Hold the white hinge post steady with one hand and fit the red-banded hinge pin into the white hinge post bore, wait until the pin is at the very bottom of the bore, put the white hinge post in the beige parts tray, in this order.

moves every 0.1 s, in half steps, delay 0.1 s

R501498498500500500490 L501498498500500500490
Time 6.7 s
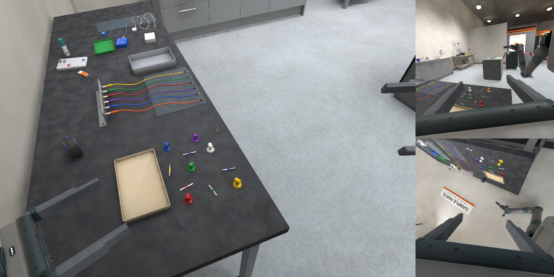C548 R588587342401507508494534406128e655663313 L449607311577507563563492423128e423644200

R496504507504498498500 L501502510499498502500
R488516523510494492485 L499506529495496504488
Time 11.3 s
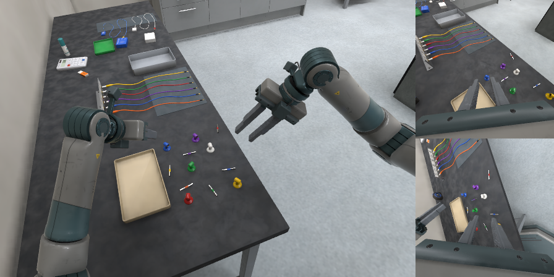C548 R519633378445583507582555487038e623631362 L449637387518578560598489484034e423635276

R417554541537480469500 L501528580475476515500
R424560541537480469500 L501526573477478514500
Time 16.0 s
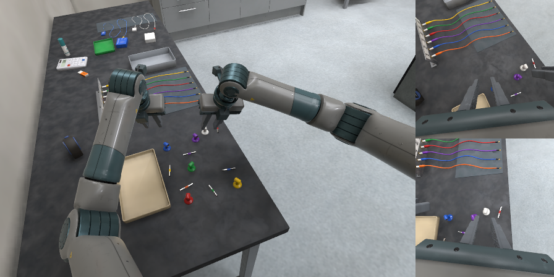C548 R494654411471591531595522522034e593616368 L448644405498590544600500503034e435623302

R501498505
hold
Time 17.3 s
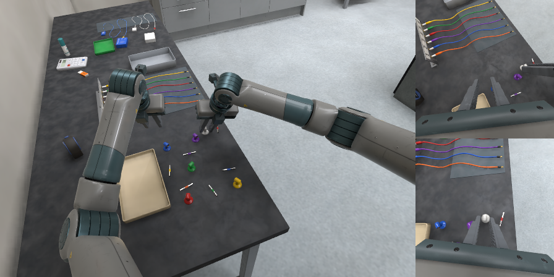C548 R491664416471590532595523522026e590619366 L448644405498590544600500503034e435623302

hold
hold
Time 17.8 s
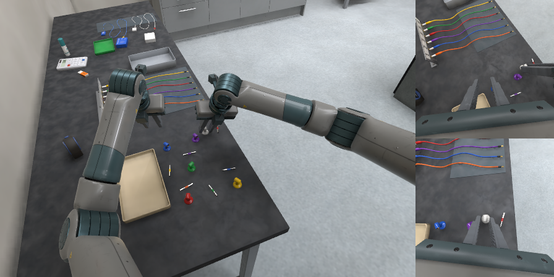C548 R491664416471590532595523522026e589619366 L448644405499590544600500503034e435623302

hold
R501498498
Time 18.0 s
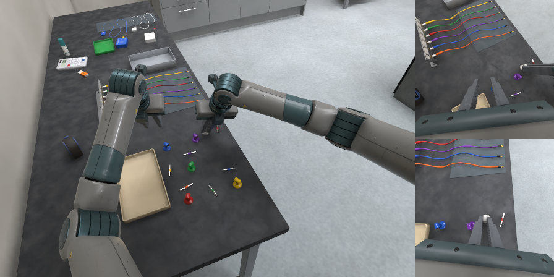C548 R491664416471590532595523522013e589619366 L448644405499590544600500503034e435623302

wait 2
R502480497502494501500
R500460496502486501500
R503432488502476504500e518480513
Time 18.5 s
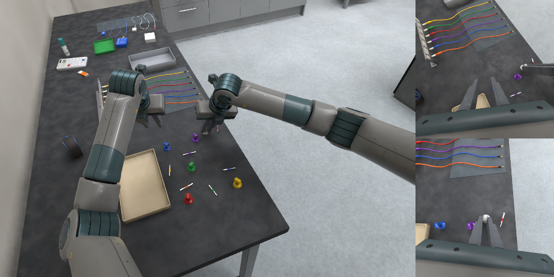C548 R491664416471590532595523523013e590619366 L448644405499590544600500503034e435623302

R508414475504466505500e532476517
R520410451506460506500e551482517
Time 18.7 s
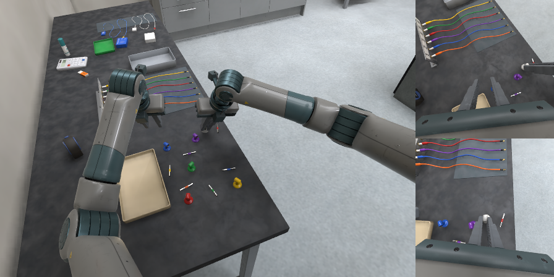C548 R491660416469590531593523528013e591617367 L448644405499590544600500503034e435623302

R533418429507454509500e571490515 L505496499
R544442407505452508500e582506507 L528498500
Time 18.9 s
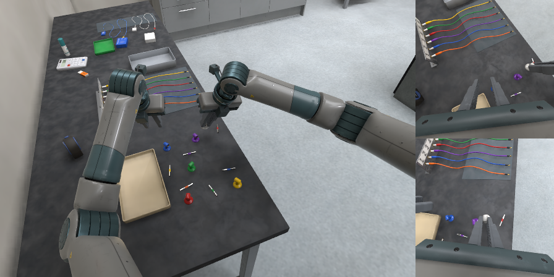C548 R492653413464589529590524538013e594615369 L448644405499590544600500503034e435623302

R551462395505452508500e588516502 L555500502e511494513
R555478386506452506500e587522494 L590502505
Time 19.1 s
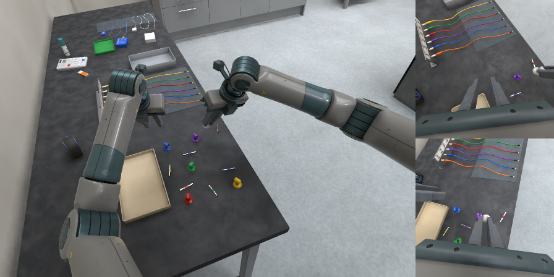C548 R494647407459587526583525549013e601615370 L449644405499590544600500503034e435623302

R556484384506452506500e587522492 L615502506
R556488380506452506500 L633502508e543492537
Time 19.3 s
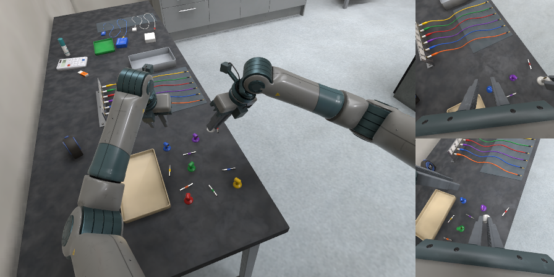C548 R498645398454586522576525560013e608617370 L455644406498590544600500504034e437622303

R558488381505452508500 L643502507e549490543
R556490380505452508500 L644502509e546480544
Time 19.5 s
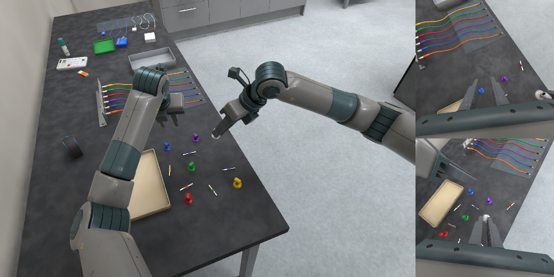C548 R503644389450585518567525570013e615618369 L465645407498590544600500503034e440623306

R556488380505452508500 L646506509e552480545
R556488380505452508500 L642514513
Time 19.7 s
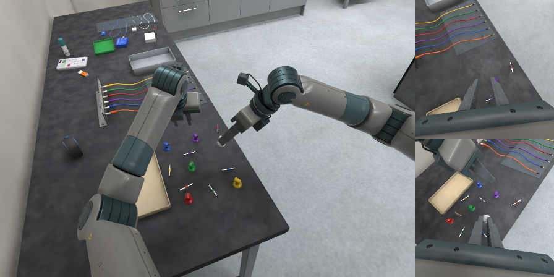C548 R507643380446583513557525578013e622620368 L476645407498590544600500504034e444621309

R558488381506452506500 L634524518
R558490381506450506500 L609542524
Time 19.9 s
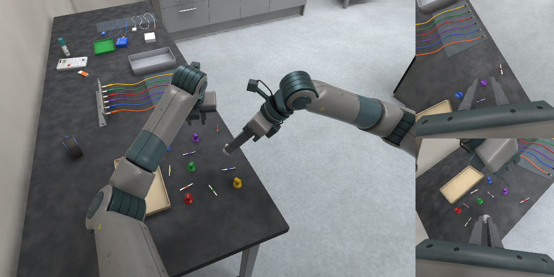C548 R512642371443582507546525585013e628621366 L488646408498590544600500504034e448620313

R558490381506452506500 L579554529501502498500
R552490391504456505500 L545554527
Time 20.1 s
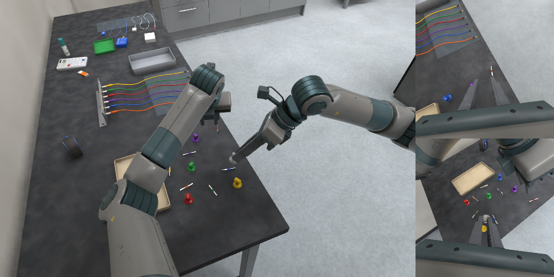C548 R516641362441581501534523591013e633621365 L498649410498590544600500504034e454620316

R543490405504462505500 L522546522
R534494425502470504500 L506528513
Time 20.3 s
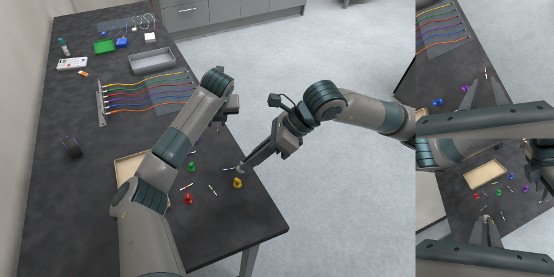C548 R521641353440580495522522595013e638621364 L502654413499590544600500503034e458622317

R524496444501478503500 L503514507
R514496464 L500504500
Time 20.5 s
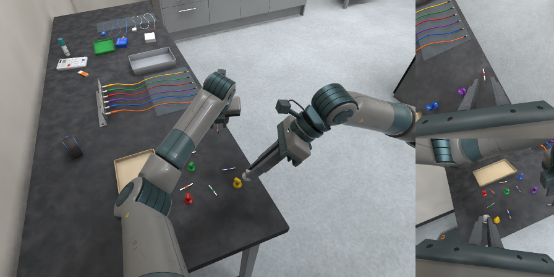C548 R524640347440579491513521597013e641621363 L503657414499590544600500503034e460622317

hold
R502498492500496500500
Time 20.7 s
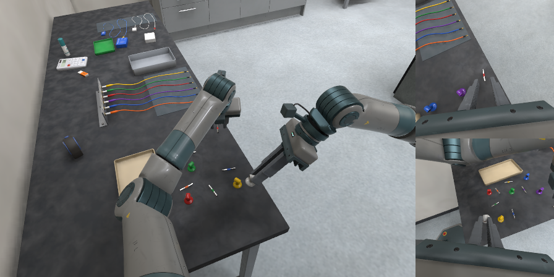C548 R525640343440579488509521597013e642621363 L503657415499590544600500503034e460623317

hold
hold
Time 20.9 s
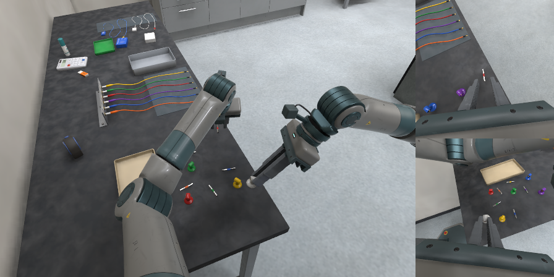C548 R526640342440579487508522597013e643621362 L504657415499590544600500503034e460623317

R499498497
hold
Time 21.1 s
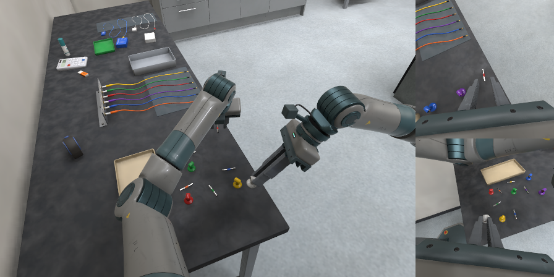C548 R526640343440579487507522597013e643621362 L504657415499590544600500503034e460623317

hold
R498498496
L497498498
hold
R498498496
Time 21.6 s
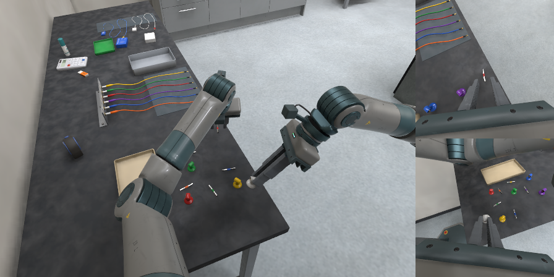C548 R526640342440579487507522597013e643621363 L503658415499590544600500503034e460623317

L499496497
hold
hold
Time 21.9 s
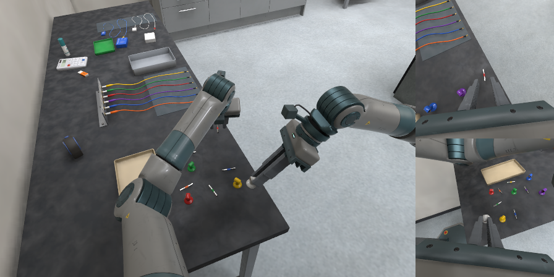C548 R526640342440579487507522597013e642621363 L503658415499590544600500503034e460623317

L498514503500500500488
L498530511499498502500
L497544517
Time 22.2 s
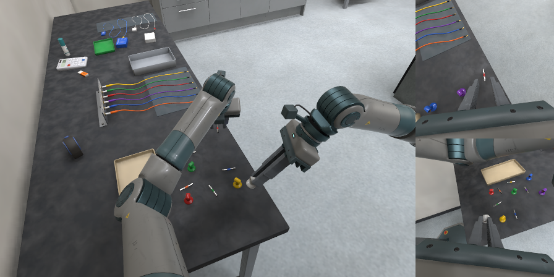C548 R526640342440579487507522597013e642621363 L503657415499590544600500503034e460623317

L499546518
L498540515
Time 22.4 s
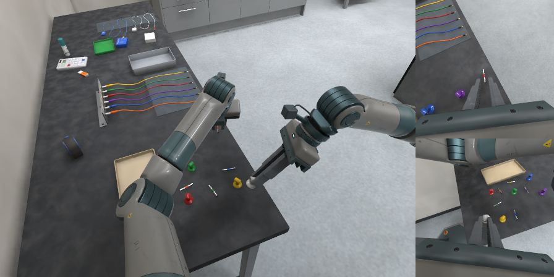C548 R526640342440579487507522597013e642621363 L503661416498590543600500503022e461623317

L498530511
L498518508
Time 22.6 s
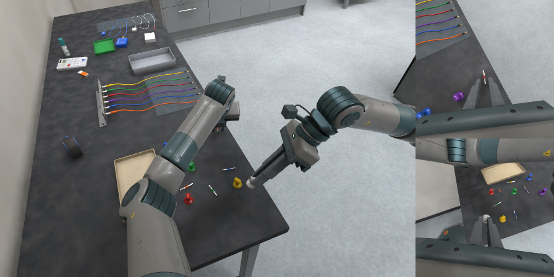C548 R526640342440579487507522597013e642621363 L503665418498590543600501504022e462624317

L500510504
hold
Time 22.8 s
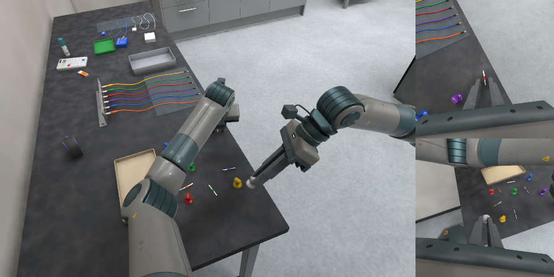C548 R526640342440579487507522597013e642621363 L503667419498590543600501504022e463625317

hold
hold
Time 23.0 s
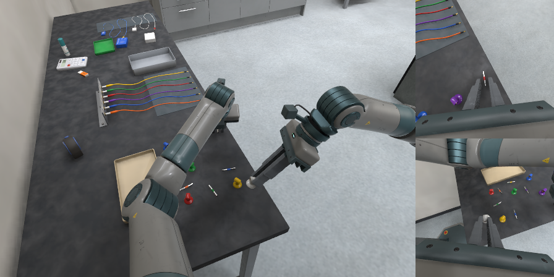C548 R526640342440579487507522597013e642621363 L503667419498590543600501504022e463625317

L498500499501500498478
hold
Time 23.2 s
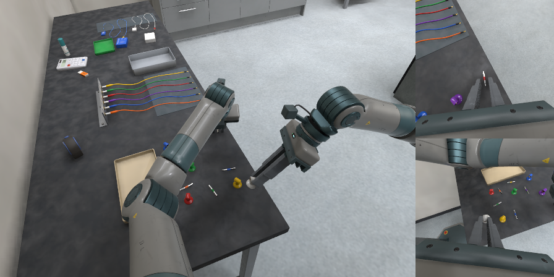C548 R526640342440579487507522597013e642621363 L503667419498590543600501504022e463625317

hold
hold
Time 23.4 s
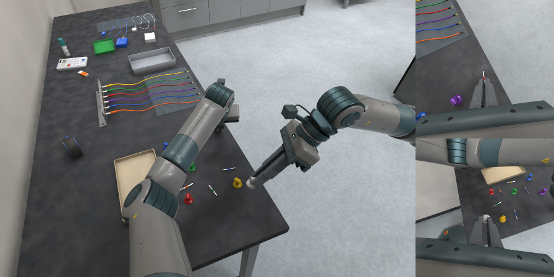C548 R526640342440579487507522597013e642621363 L503667419498590544600500504005e463625317

L499500497
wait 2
R488498509 L499488497501506503500
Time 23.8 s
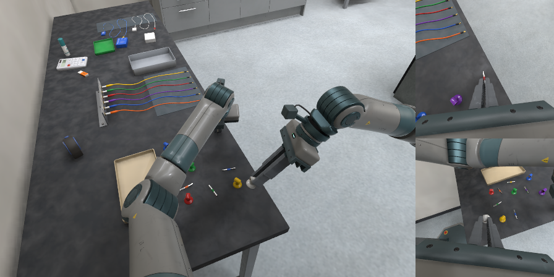C548 R526640342440579487507522597013e642621363 L503667419499590544600500504005e463625317

R475498522 L499476497501514505500
R459498541 L500456496502524508500
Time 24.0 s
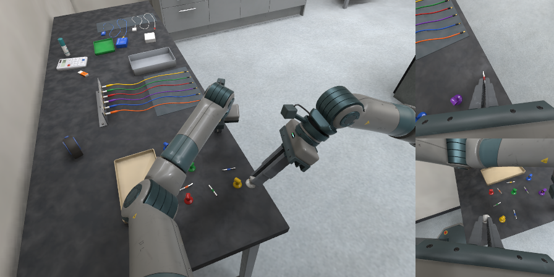C548 R525640343440579487507522597013e642621363 L503667419498590544600501502005e463625317

R445498553 L500442493502534508500
R443498557502502501500 L498432485503540511500e470470503
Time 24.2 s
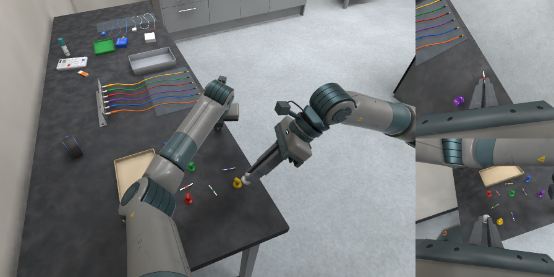C548 R522640346440579486507522597013e640620364 L503664419499590544600503496005e462623318

R445498553 L496428476503546511500e463472499
R457498544 L494430464502548513500e456474492
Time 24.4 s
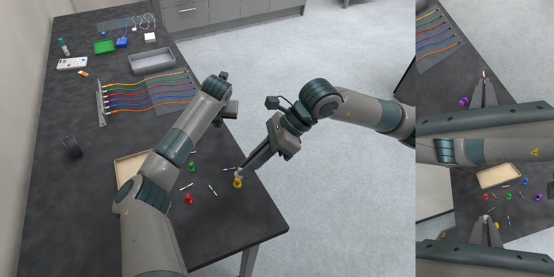C548 R517640351440579486507522597013e636620365 L503658418502589545599506485005e459621318

R466498533 L490436454502548513500
L486444445502548513500
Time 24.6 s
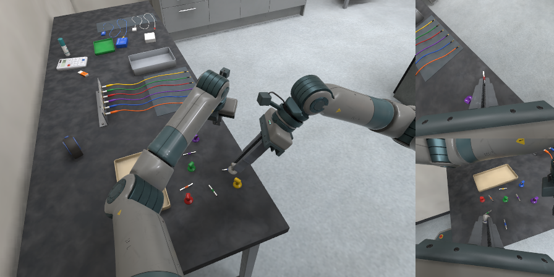C548 R513640355440579487507522597013e632620366 L502653416505589546595510472005e456619317

L486454438502548513500
R495496501 L485464432502548513500
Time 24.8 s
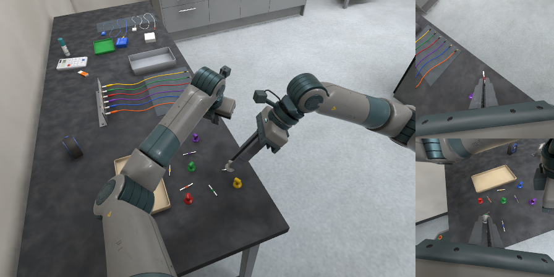C548 R512640356440579487507521597013e631620366 L502650413506589545592512463005e451617316

L485470428502548513500
L482474426502548513500
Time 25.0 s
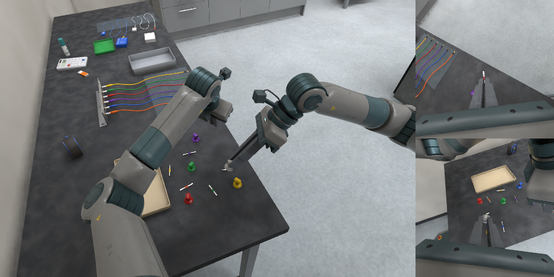C548 R512640357440579487508521597013e630620366 L500647408509589545586516451005e446616314

L483476424502548513500
R501498498 L481476423502548513500
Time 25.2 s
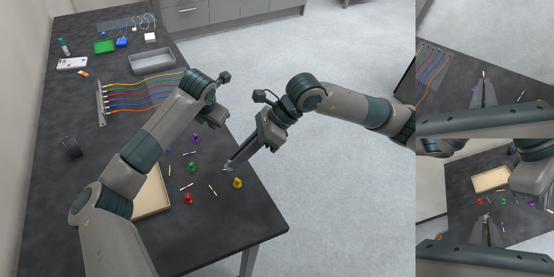C548 R511640357440579488508521597013e630620366 L499644401512589544576521438005e441615311

L483476424502548513500
L483476424502548513500
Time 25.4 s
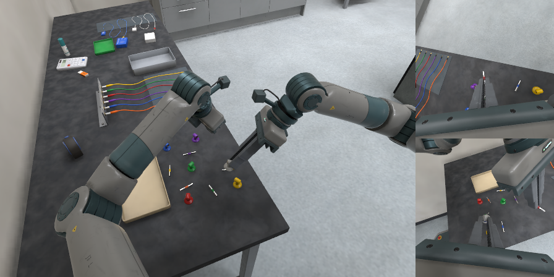C548 R511640357440579488508521597013e630620366 L497642395515589543566524429005e436614307

L483478424502548513500
L483478424502548513500
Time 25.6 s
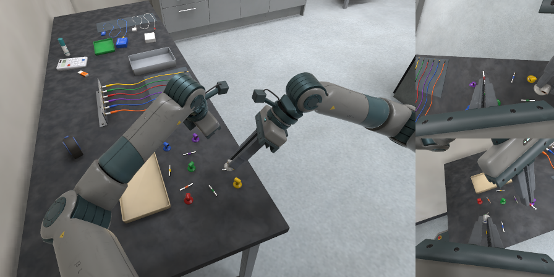C548 R511640357440579488508521597013e630619366 L496641390517589542558526423005e432613304

L481478423502548513500
L481478423502548513500
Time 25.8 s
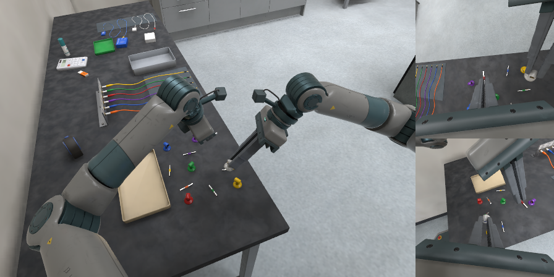C548 R511640357440579488508521597013e630620366 L494639383519589540544529415005e427611301

L483478424502548513500
L486478422502548513500
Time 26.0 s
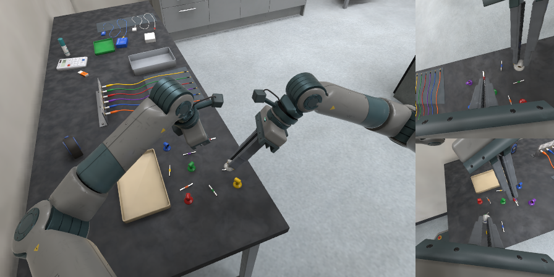C548 R511640357440579487508521597013e630620366 L493637377521590538531531410005e423610298

L494478421502548513500
L506482424502548513500
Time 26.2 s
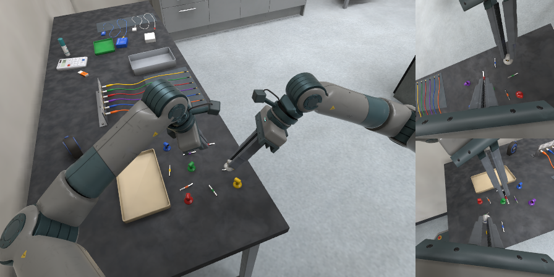C548 R511640357440579488508521597013e630620366 L492636373523590537521532408005e420608294

L520488428502548513500
L532496442501542510500
